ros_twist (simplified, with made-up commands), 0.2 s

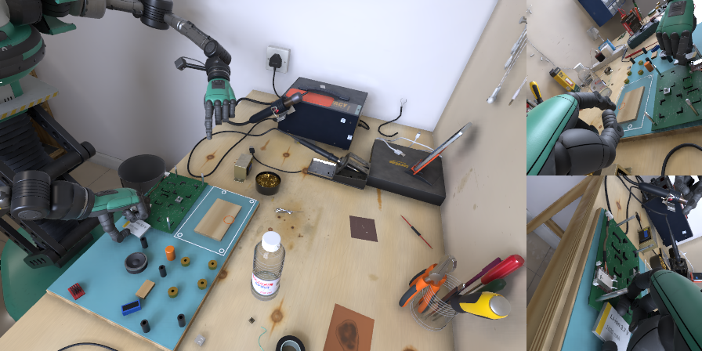R 530 -90 17, 36 9 -93, 12 98 14, 17, tips 17 24 107, 18 68 108, 6 44 66, -10 41 59, -21 40 54. L 550 206 113, 19 -30 -94, -49 80 -35, 0, tips 32 -78 95, 29 -110 121, 6 -41 64, -10 -37 59, -22 -37 54. Base. Camera 926 -399 558, -27 72 -64, 91 41 7

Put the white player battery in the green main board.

right_twist: {linear: {x: 0.012, y: 0.022, z: 0.036}, angular: {x: -0.33, y: -0.02, z: -0.35}}
right_gripper: {position: 0.013}
right_thumb: {thumb_x: 0.000, thumb_y: 0.000, thumb_z: 0.000}
right_index: {index_x: 0.000, index_y: 0.000, index_z: 0.000}
right_middle: {middle_x: 0.000, middle_y: 0.000, middle_z: 0.000}
right_ring: {ring_x: 0.000, ring_y: 0.000, ring_z: 0.000}
right_little: {little_x: 0.000, little_y: 0.000, little_z: 0.000}
left_twist: {linear: {x: 0.000, y: 0.000, z: 0.000}, angular: {x: 0.00, y: 0.00, z: 0.00}}
left_gripper: {position: 0.000}
left_thumb: {thumb_x: 0.000, thumb_y: 0.000, thumb_z: 0.000}
left_index: {index_x: 0.000, index_y: 0.000, index_z: 0.000}
left_middle: {middle_x: 0.000, middle_y: 0.000, middle_z: 0.000}
left_ring: {ring_x: 0.000, ring_y: 0.000, ring_z: 0.000}
left_little: {little_x: 0.000, little_y: 0.000, little_z: 0.000}
cmd_vel: {linear: {x: 0.000, y: 0.000}, angular: {z: 0.00}}
